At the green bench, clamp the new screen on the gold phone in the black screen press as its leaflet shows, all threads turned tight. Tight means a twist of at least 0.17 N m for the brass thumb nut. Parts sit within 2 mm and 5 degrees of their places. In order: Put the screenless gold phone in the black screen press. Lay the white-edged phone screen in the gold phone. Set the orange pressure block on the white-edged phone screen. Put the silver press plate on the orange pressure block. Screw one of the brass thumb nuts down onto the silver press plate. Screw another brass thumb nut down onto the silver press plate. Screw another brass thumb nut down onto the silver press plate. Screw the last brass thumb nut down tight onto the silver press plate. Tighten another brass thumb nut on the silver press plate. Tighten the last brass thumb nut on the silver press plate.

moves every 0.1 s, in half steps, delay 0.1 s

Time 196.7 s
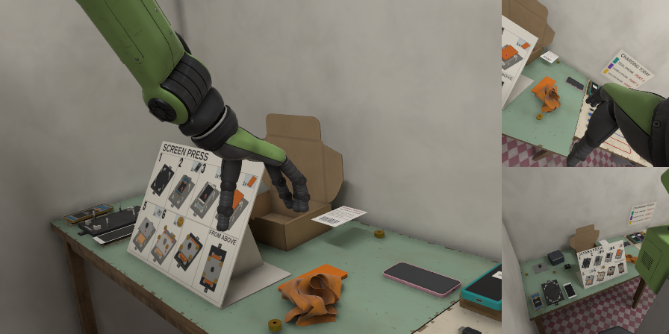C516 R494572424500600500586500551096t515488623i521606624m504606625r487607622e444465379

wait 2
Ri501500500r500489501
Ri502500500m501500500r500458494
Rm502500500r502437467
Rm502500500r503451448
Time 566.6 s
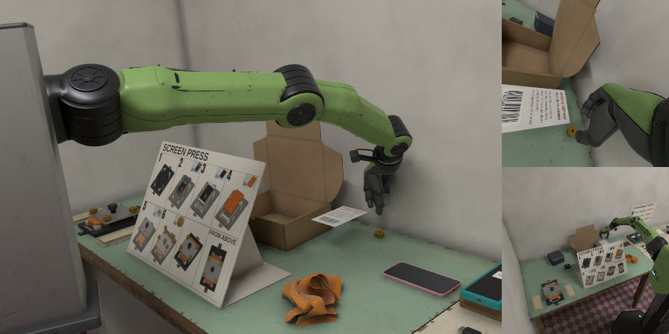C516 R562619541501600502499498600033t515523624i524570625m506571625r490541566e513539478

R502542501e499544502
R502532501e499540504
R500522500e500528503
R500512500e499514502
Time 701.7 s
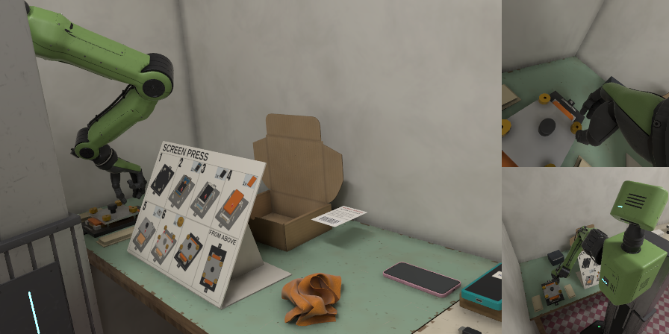C516 R398619612502600504566496575031t515524624i524569625m506570625r490540566e437531566

R503528501490474502500
R501524502490472502500
R500522500492474501500
R501518502492476501500
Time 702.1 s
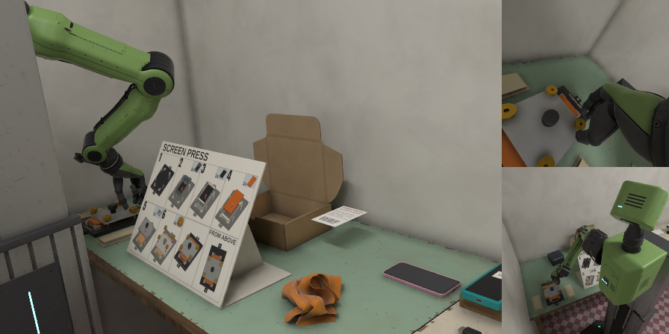C516 R398624612500600498552502585031t515524624i524569625m506570625r490540566e438529566

R500516500496484500500
R500510500t500504500i500497500m500497500
R497506499m500496500
R498502501501500502500t500504500i500497500m500496500
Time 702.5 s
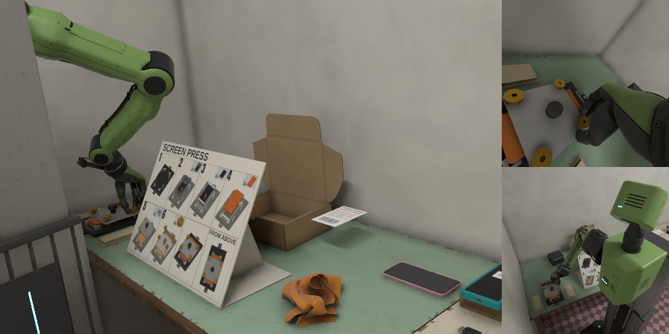C516 R398627612500600494542506591027t515526624i524568625m506568625r490540566e438530565

Rt500504500i500497500m500496500
R500500500500500500500i500497500m500496500
Ri500497500m500501500
Rt500505499i499500500m500498499
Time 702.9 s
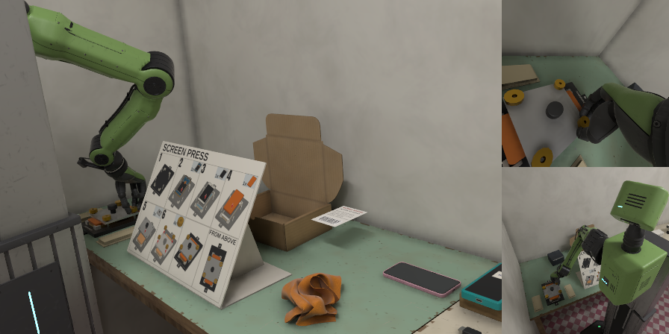C516 R398627612500600494542506591021t515529624i524564625m506565625r490540566e438529565

Rt502516495i499495499m500492497r500500498
Rt502518494i499494498m500491497r500500497
Rt501515495r500500497
Ri499494498m499491497r500500497
Rt501514496r500500497
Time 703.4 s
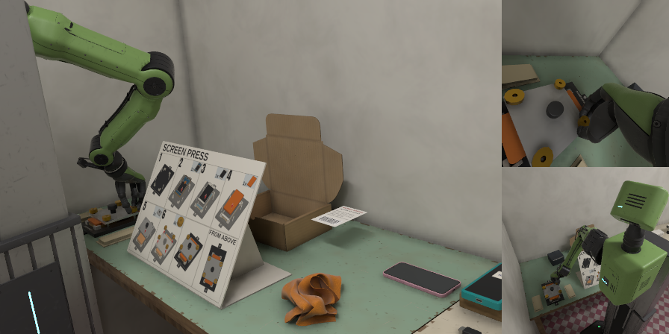C516 R398627612500600494542506591018t515531624i524563625m506564625r490540562e438530565

Ri499495499m500492497r500500497
Rt501513496r500501497
Ri499496499m500493498r500501497
Rt501512497
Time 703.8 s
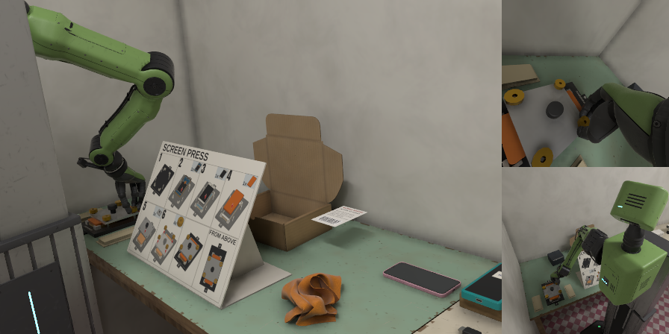C516 R398627612500600494542506591018t515531624i524563625m506564625r490541558e438530565

R501500497r500501498
Rt501511497m500494498
Rt501510497i500497499r500501499
Rt501509497r500501499
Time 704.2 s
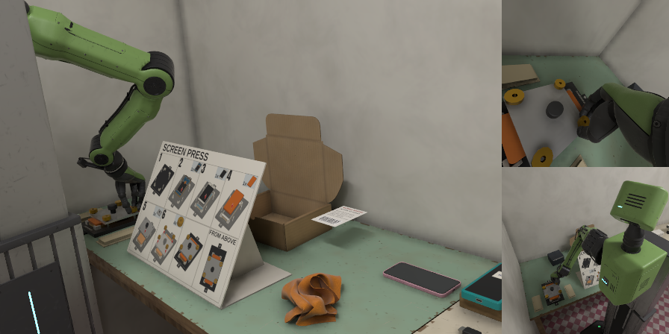C516 R398627612500600494542506591018t515531624i523564625m506564625r490542556e438529565

hold
Rt500504499i499498500m500497499
Rt499500500i499500500m499500500r500499501
Rt500499500i500502500m500502500
Rt500498500i500503500m500503500
Rt500497500i500503500m500503500
Rm500502500
R500500500i500502500
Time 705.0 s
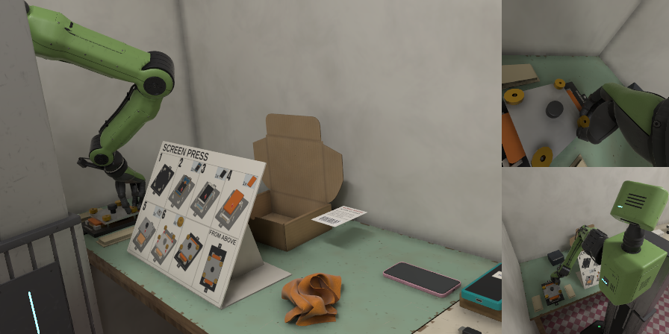C516 R398627612500600494542506591025t515528624i524567625m506568625r490542556e438529565

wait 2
Ri500501500
R500500500t500504500i500497501m500495500r500498510
hold
Rt500504500i500496500m500495500
Rt500499500i500494500m500499500
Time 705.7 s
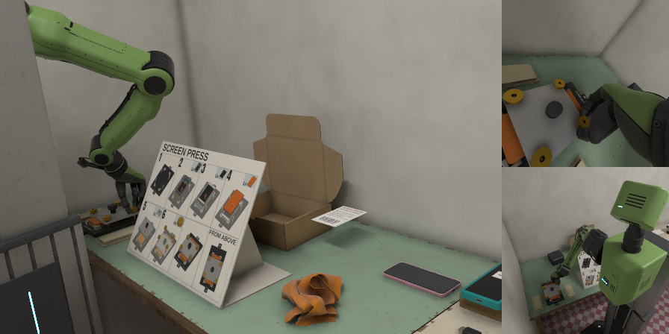C516 R398627612500600494542505591021t515529624i524566626m506565626r490540565e438529565

Ri500494500
Rt501510497i499495498m500494497r500500499
Rt502522493i498490496m500489495r500500497
Rt503529488i498486494m499485493
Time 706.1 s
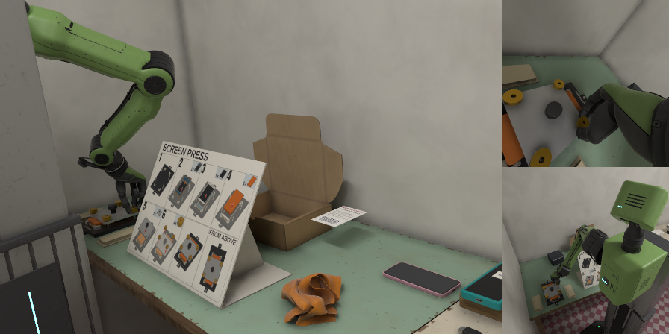C516 R398627612500600494542505591020t515529624i524563626m506564625r490540566e438529566

Rt502521493i498490496m499490496r500500497
Rt502518494i498491497r500500497
R499500498502508499500r500500497
R501500497504522500500r500500497
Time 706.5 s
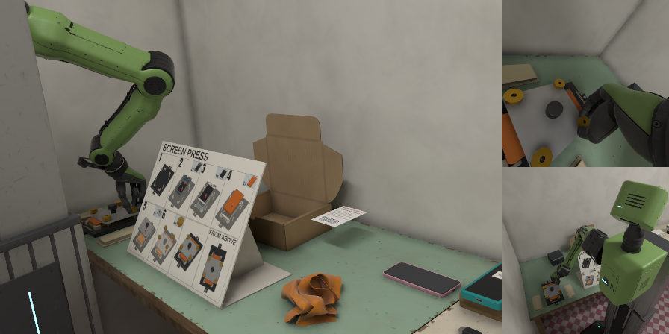C516 R398627612500600494542506591017t515531624i523563625m505563625r490540562e438529565

R501500497506532499500
R500500496508536499500i499490497r500501497
R498500496507536497500t503520493i499489497
R499500498507536497500t503521493m500489496
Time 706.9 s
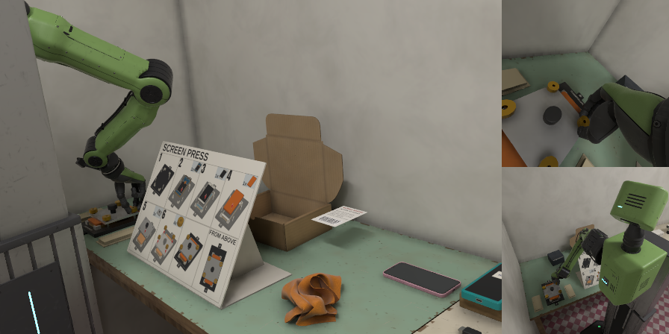C516 R398627612499600498558502581017t514532624i524564625m505563625r490540559e436535562

R499500498507536497500t504524492i497487496m500487495r500501499
R499500498507536497500t505526490i497485495m500486494
R499500498505528496500r500501499
Ri497484494r500501499
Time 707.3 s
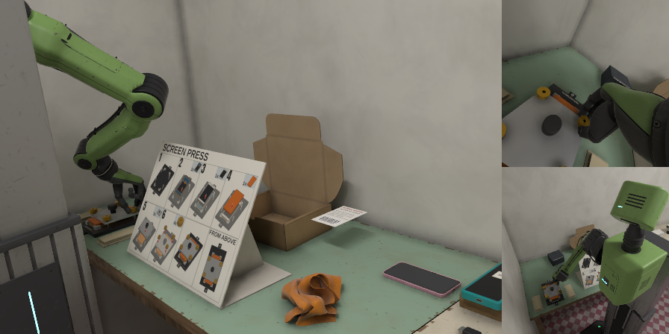C516 R398627612501600503577497564016t513533623i524564626m505563625r490542557e432542559

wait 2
Rt503513496i498492497m500493497
Rt499500500i500500501m500500501
R502500499500502500500t500499500i500501500m500502500
Rt500497500i500502500m500502500
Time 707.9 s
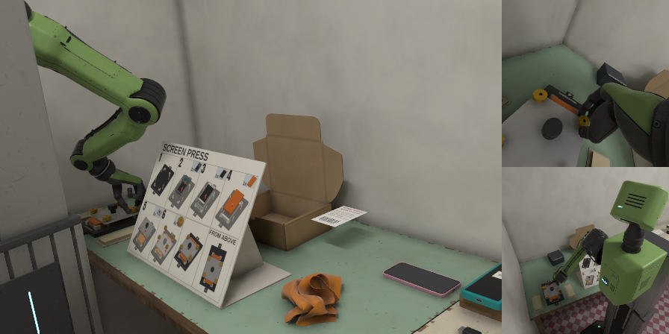C516 R398627612503600503580496559018t512532624i525565626m505564626r490543556e430544559

Rt500497500i500503499m500503499
hold
Rt500498500i500502500
hold
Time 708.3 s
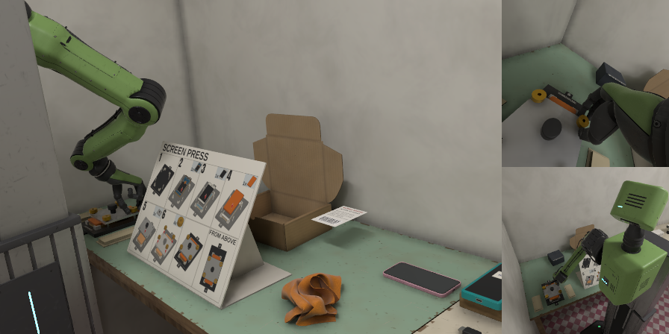C516 R398627611503600503581496559024t512529623i525569625m505567625r490543556e430544558

Rt501498500
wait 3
R502500504491454504500t500499500
R502500505484408507500
R502498505476386506500r500499502
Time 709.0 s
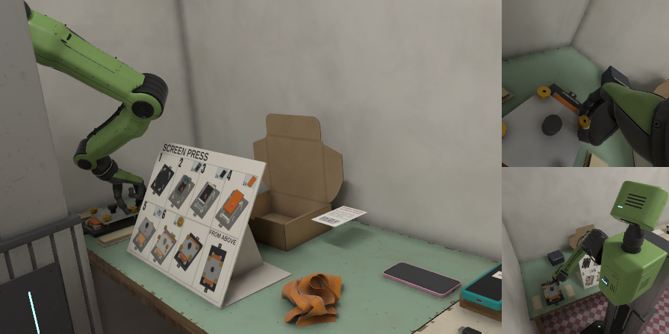C516 R398627612501600500567499574026t513527623i525569626m505567625r490543556e432542559

R499500503477390502500t503501501i498494500m501497500r500498510
R496500502485428500500t503502501m501496500r500498510
Rt502503501i499497499m501496500
R493500494498494501500t500499500m500496500
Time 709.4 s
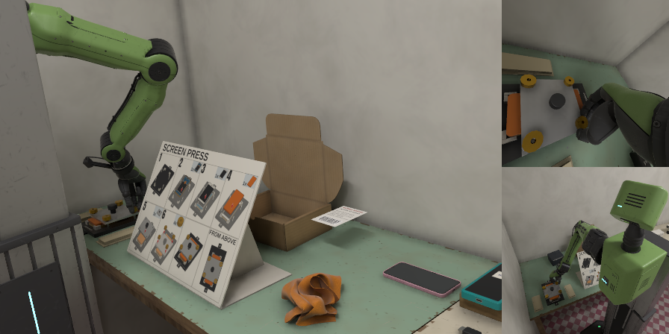C516 R399627613504599488513511599025t515527624i523570627m506564625r490540565e439522571

Rm500496500
Ri501497499m500496500
Rt501506499i501495499m500498499
Rt502517496i500490498m500494497r500500498
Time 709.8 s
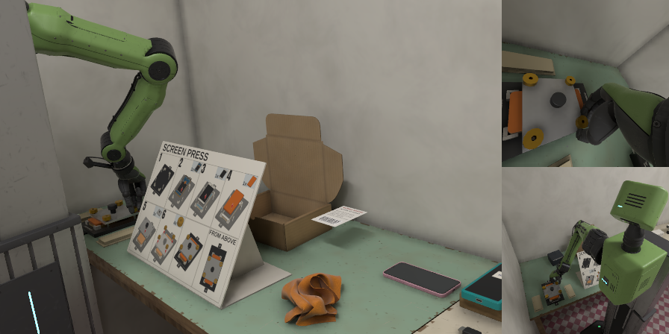C516 R399627612504599488512511599025t515526624i523571626m506561625r490540566e439522571

Rt503527491i499485496m499489495r500500497
Rt503528489i499483495m499488494r500500497
Rt503528489i499481495r500500497
Rr500500497
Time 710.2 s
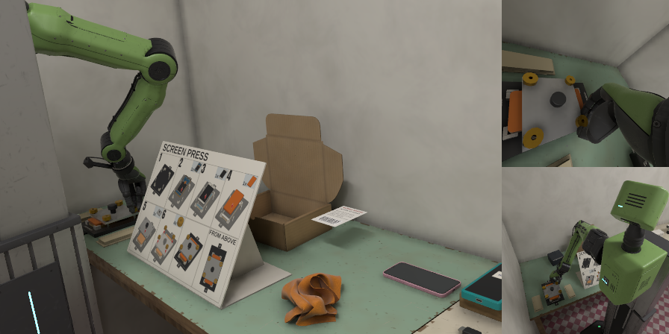C516 R399627612504599488512511599019t515531624i523571626m506558624r490540563e439522571

R491500500499502503500m500491496r500500497
R492500497502514504500r500500497
R492500497506526504500
R492498497506534504500r500501497
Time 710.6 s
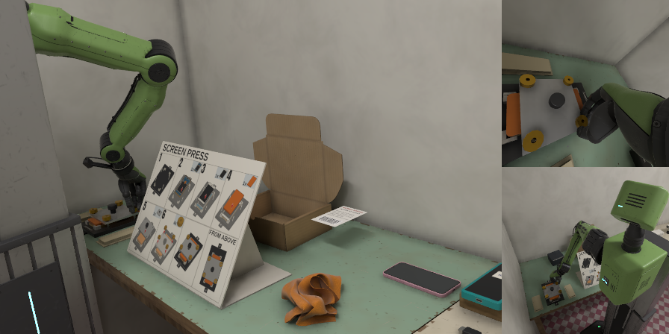C516 R399627612503599489519510598017t515531624i523569625m506557623r490540559e439523570

R492498497508536503500
R490500498507536501500i499487496
R490500498507536501500r500501499
R491498500507536501500
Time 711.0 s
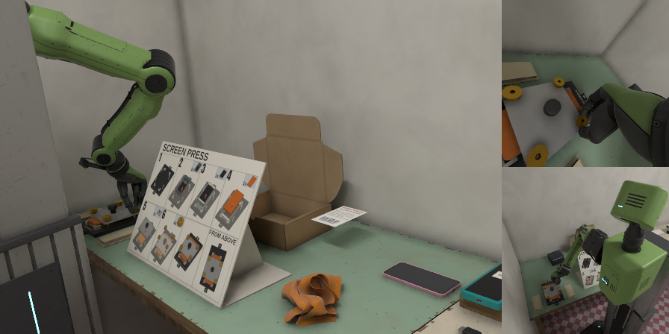C516 R399627612500600494542505590014t512533623i523565625m506558624r490541557e438528566

R492498501507534501500t508525490m500489495r500502499
R492500501504522500500
hold
hold
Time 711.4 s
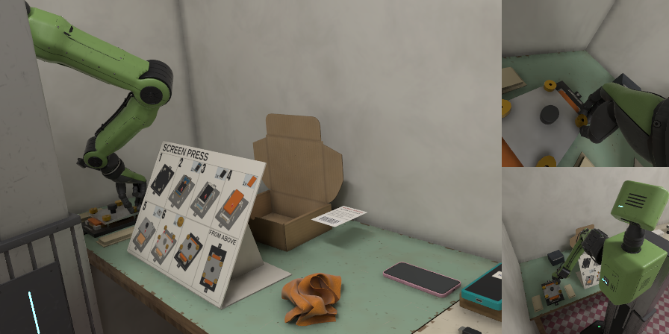C516 R399627611500600498558502581012t511535623i524565625m506557624r490544555e436534562

Rt510523490i498488496
Rt508518493i498491497m499493496
R493498503t503506498i499497499m500498499
R496498502t500499500i500501500m500501500
Rt500498500i500502500m501502500
Rt500497500i500503500m500503500
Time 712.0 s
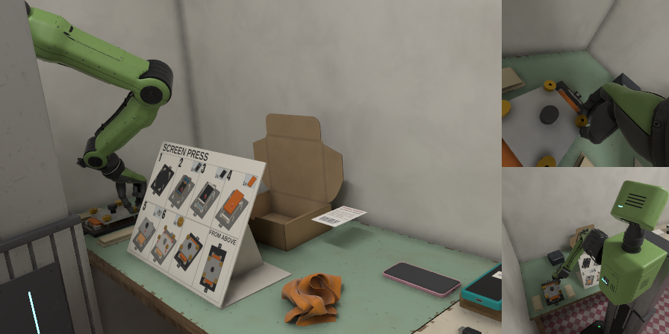C516 R399627611500600498558502581015t511533623i523567625m506559624r490544555e436534562

Ri500503500m500503500
Rt500498500i500501500
Ri500498500m500502500
Ri500497500
hold
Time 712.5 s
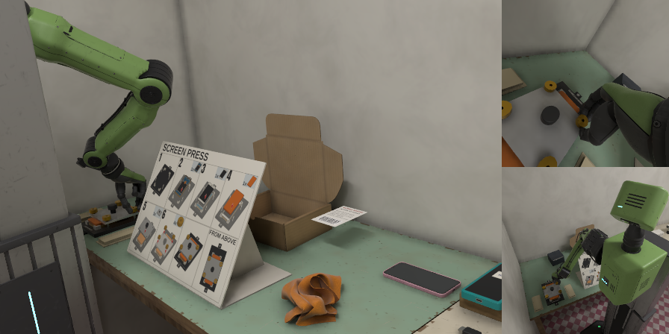C516 R399627611499600498558502581021t510530623i523569625m506562624r490544555e436534562

R496500502500502500500m501500500
R495500502t505500501i500501500m500503501r500497511
R496500502500502500500t505501501
hold
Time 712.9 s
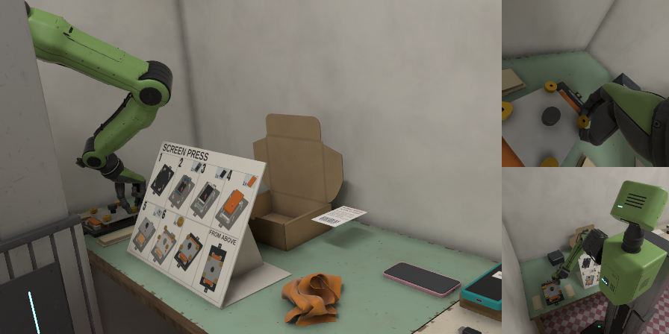C516 R398627612499600498559502581022t512530623i523567625m507565624r490542558e436535562

Rt501502501
Rt500498500i500501500
Rt501509498i500496500m500496499r500500499
Rt502520493i499490498m500490497r500500497
Rt503528489i498486496m499487495
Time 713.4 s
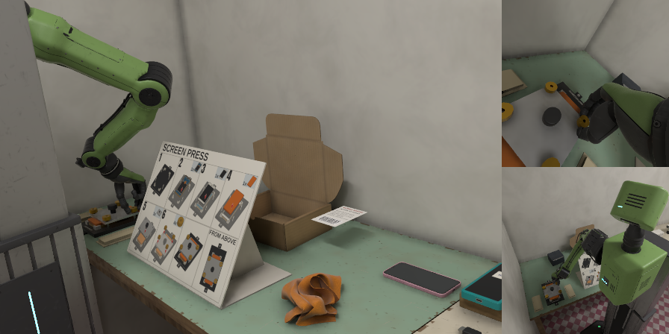C516 R398627612499600498559502580021t515531624i524568625m506565625r490541566e436535562

Rr500500497
Rt503527489m499487495r500500497
R500500500500502500500r500500497
R500500500504514498500m500488495r500500497
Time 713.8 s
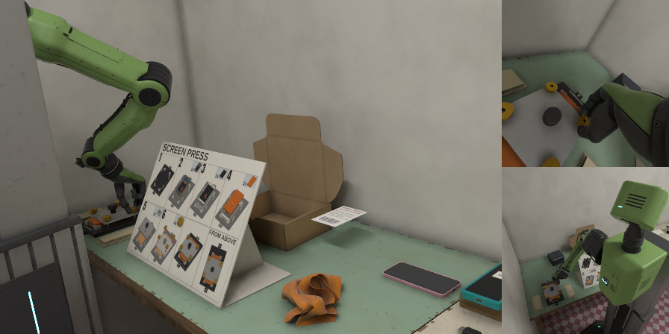C516 R398627612499600498559502580016t515533623i523565625m505563624r490541562e436535562

R499500498505528498500r500500497
R499500498507536497500
R499500498507536497500r500501498
R499500498507536495500
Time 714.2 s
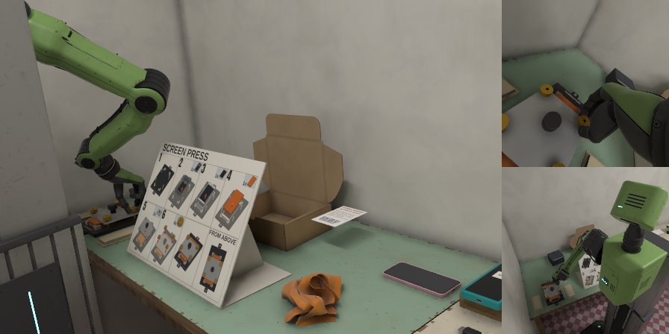C516 R398627612500600501571499570016t513533623i523565625m505563625r490541558e433540560

R500500500507536495500
R498500501507536495500t508525490i498487496r500501499
R498500501507534495500
R498500501505522496500
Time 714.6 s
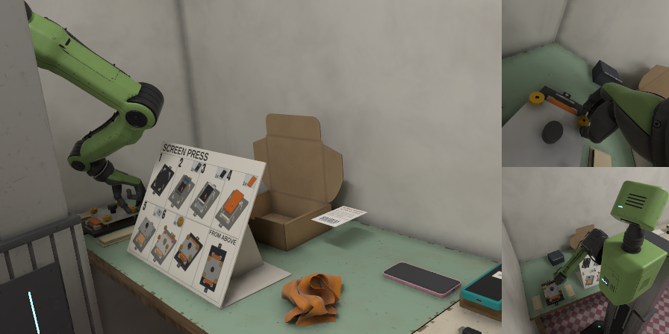C516 R398627611504600505587494550015t510534623i523565625m505562624r490542557e428547558

hold
hold
R501500502t507519493i499490497m500491496
R502500499t502507498i500497499m500497499
Rt500499500i500501500m500501500
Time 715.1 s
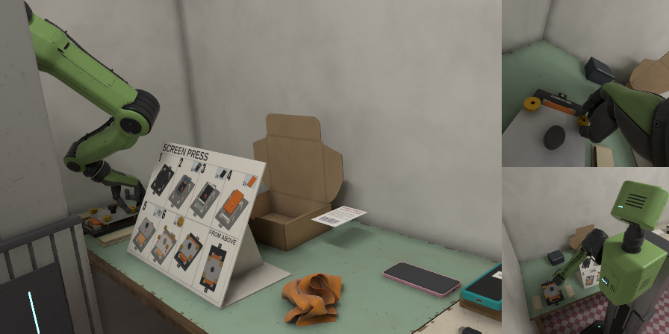C516 R398627611506600506591492541015t512534623i524565625m505562624r490543556e425550558

Rt500498500i499502500m500502500
Rt500497500i499503500m500503500
hold
R501500502i500501500
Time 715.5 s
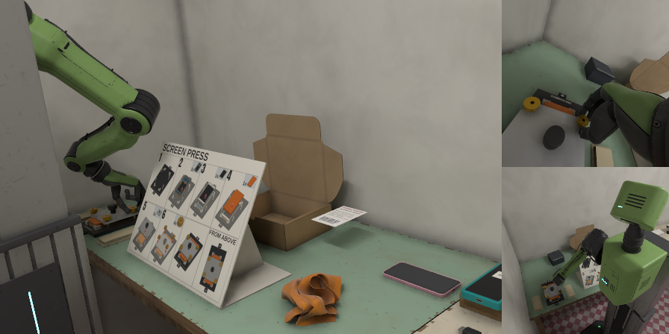C516 R398627611506600506591492541020t512532623i523568625m505565625r490543556e425550558

Ri500498500
Rt500499500i500497500
Rt500499500
hold
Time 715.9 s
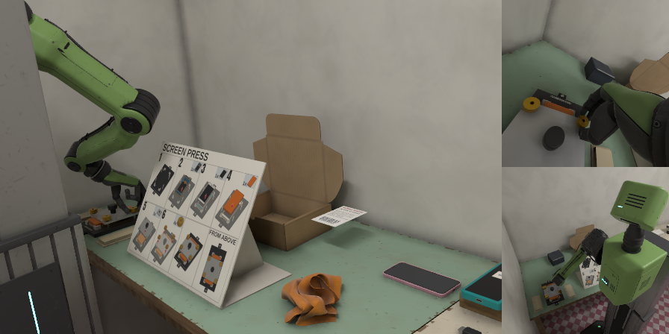C516 R398627611506600506591491541022t511530623i523567625m505566625r490543556e425550558

hold
R498500501
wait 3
R502500504492454506500
R502500505483406510500
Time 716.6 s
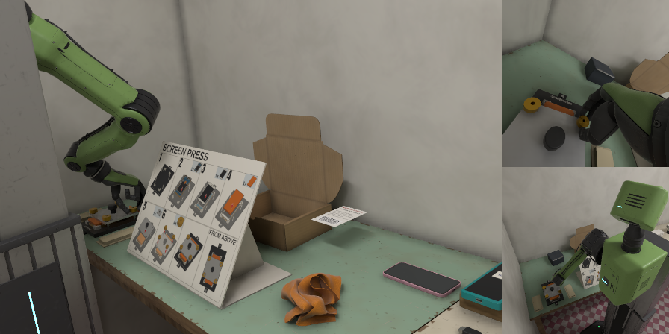C516 R398627612506600506591492541022t511530623i523567625m505566625r490543556e425550558

R502500505478380510500t500499501
R499500503476386506500t504496501i500497500m501497500r500498510
R496500502484424503500i500496500m501496500
R496500500i501500500
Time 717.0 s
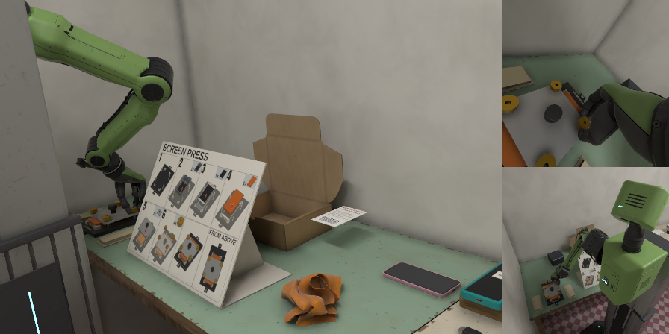C516 R398627612501600494542505591024t512528624i523567625m506566625r490541559e437530565

Ri500499499m500496500
Rm500496500
Rt500502500i500496499m500499500
Rt501512498i500491499m500495498r500500498
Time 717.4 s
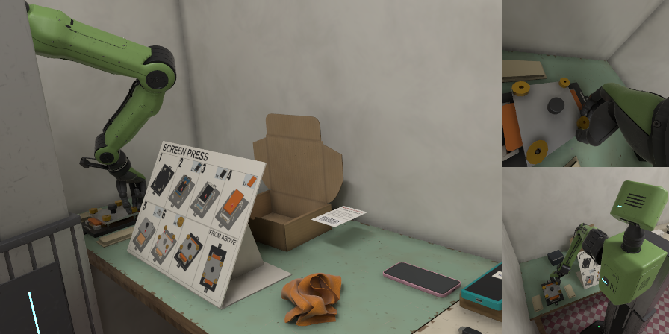C516 R398627612501600491529508595026t515525624i523570626m506563626r490541566e438526568

Rt502522494i499486497m499490495r500500497
Rt502527490i499483495m499487494r500500497
Rr500500497
Rt502527490i498481494m500487494r500500497
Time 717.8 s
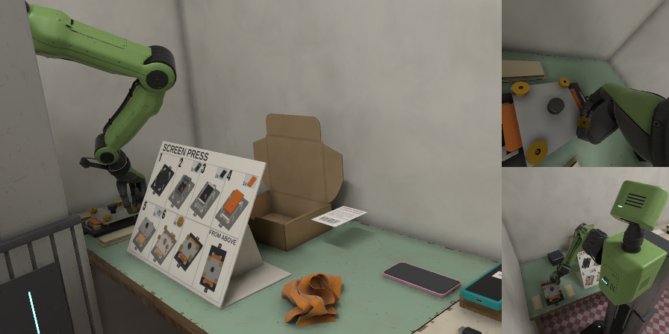C516 R398627612501600491529508595020t516530624i523569626m506561625r490541564e438526568

Rr500500497
R495500498501502502500r500500497
R497500497503512501500r500501497
R496500495505526502500
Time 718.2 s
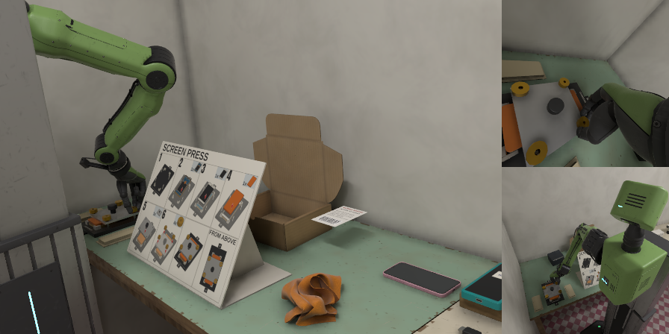C516 R398627612501600492530508595020t516529624i522567626m507560625r490541560e438526568

R496500495507534501500
R498500495507536501500i499485495r500501498
R498500495506536499500
R499500494508536499500
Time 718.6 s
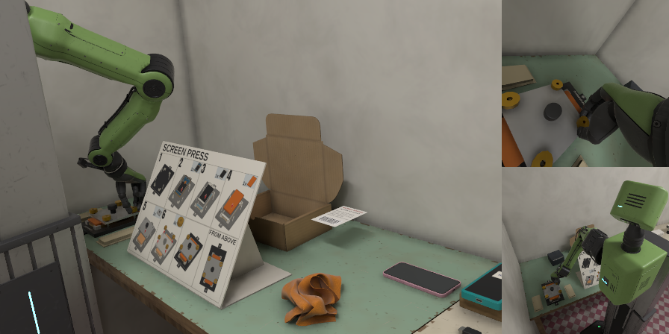C516 R398627612500600496549504587018t514530624i522564625m507562625r490542557e437532564

R500500496507538497500t504526490i499488496m498484493r500501499
R499500494507536497500
R500500496504524498500t505522492i499490497m499487494
R499500498t504518494m501491496
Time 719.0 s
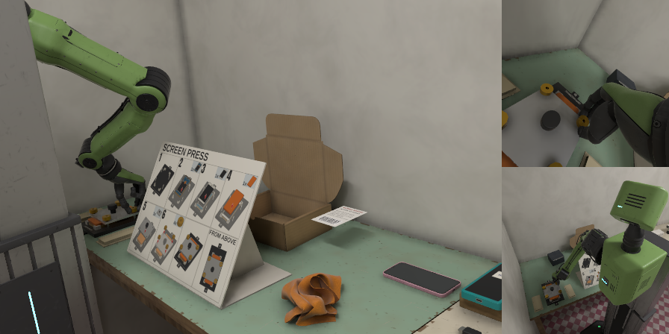C516 R398627612500600500569499572015t514532623i524564625m505560625r490543556e434539560

Rt505519493i498488496m501490495
Rt505522491i497487495m500488494
Rt504518494i498489497m500490496
R498500501t501506498i499496499m500497499
Rt500499500i500501500m500501500
R499500503t500498500i500502500m500502500
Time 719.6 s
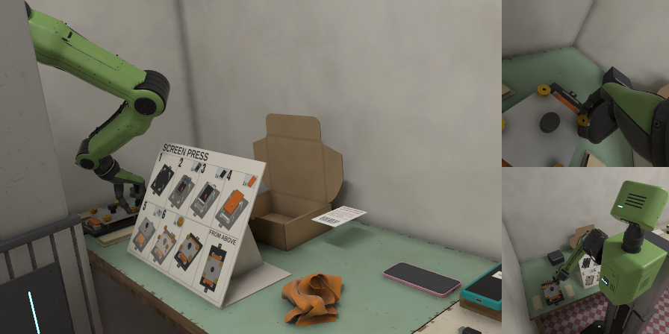C516 R398627611501600501572499570016t514532623i524565625m506561625r490543555e433540560

Rt500497500i500503500m500503500
Ri500503500
R498500501500500500500t500498500i500501500
hold
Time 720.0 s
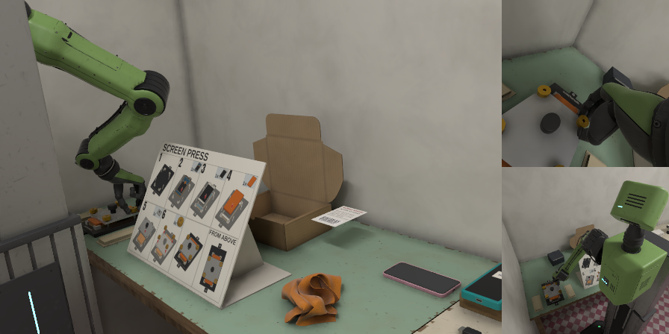C516 R398627612501600501572499570023t514529623i524568625m506564625r490543555e433540560

Ri500499500
R500498500500494500500m500501500
R499498503493462503500m500501499
R498500505488434503500t501501501i499496500m500496500r500497511
